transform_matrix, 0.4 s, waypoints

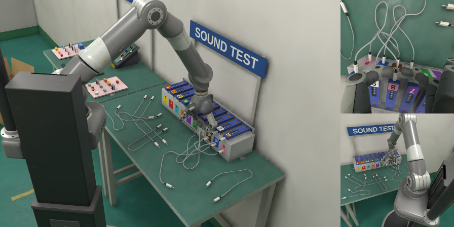R 374 -488 917, -2 -11 -99, 71 70 -9, 16, tips 0 -21 158, 30 123 159, 0 18 160, -30 124 158. Base. Camera -973 -443 1912, 82 7 -57, 9 -100 1
matrix: -0.705 0.709 -0.016 0.374 0.706 0.700 -0.106 -0.488 -0.064 -0.086 -0.994 0.917; gripper: 0.016; thumb: 0.000 -0.021 0.158; index: 0.030 0.123 0.159; middle: 0.000 0.018 0.160; ring: -0.030 0.124 0.158
base: 0.000 0.000 0.000

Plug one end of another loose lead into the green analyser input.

matrix: -0.705 0.709 -0.016 0.372 0.706 0.700 -0.106 -0.485 -0.064 -0.086 -0.994 0.923; index: 0.030 0.126 0.156; middle: 0.000 0.019 0.160; ring: -0.030 0.125 0.157
